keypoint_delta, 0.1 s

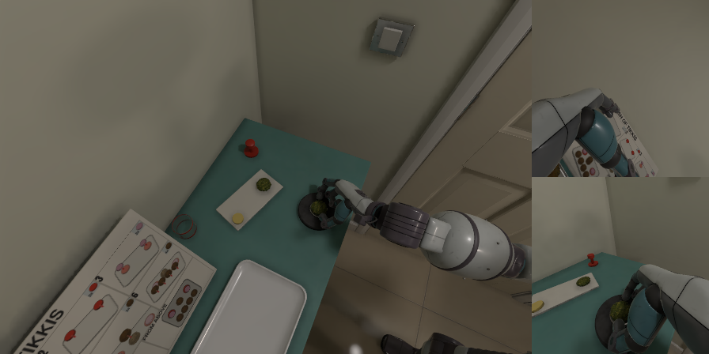R 127 739 331, -61 79 0, 0 0 100, 27, tips 24 25 134, 25 90 136, 8 55 81. L -201 516 -259, -18 -10 98, 97 14 19, 119, tips 21 13 152, 30 -130 154, 6 -130 154. Base. Camera 767, -4 86 51, 100 4 0

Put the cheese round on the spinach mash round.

R500500500500500495500500504t500498501i499503500m500499509 L500500500 B500500500
